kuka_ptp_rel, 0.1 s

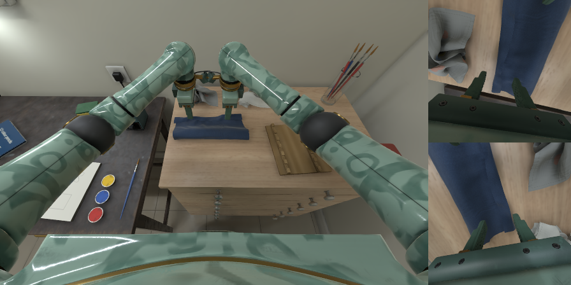R joints 67 4 -54 66 89 -126 0, 571 -50 888, 5 0 -100, 100 0 5, 55. L joints 66 10 -53 71 91 -126 -2, 574 90 888, 6 0 -100, -100 1 -6, 54. Torso joints 318. Base. Head 0 58. Camera 143 0 1339, 53 0 -85, 0 -100 0

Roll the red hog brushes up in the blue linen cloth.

R: PTP_REL {A1 -0.74, A2 0.94, A3 -0.63, A4 3.01, A5 1.97, A6 -1.68, A7 2.96}
R: GRIP(61.5)
L: PTP_REL {A1 -0.74, A2 0.98, A3 -0.69, A4 2.90, A5 1.75, A6 -1.30, A7 2.71}
L: GRIP(61.5)
